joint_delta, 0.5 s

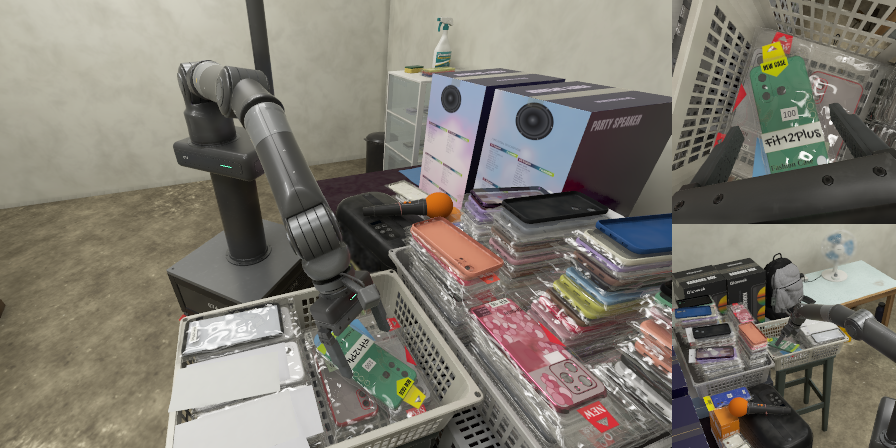R joints -61 81 -13 36 33 43 -37, 495 761 232, 4 42 -90, 98 -20 -5, 102. Camera 840 898 715, -74 -40 -53, -46 89 -3

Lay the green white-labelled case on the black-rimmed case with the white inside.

R507548501432497516515476
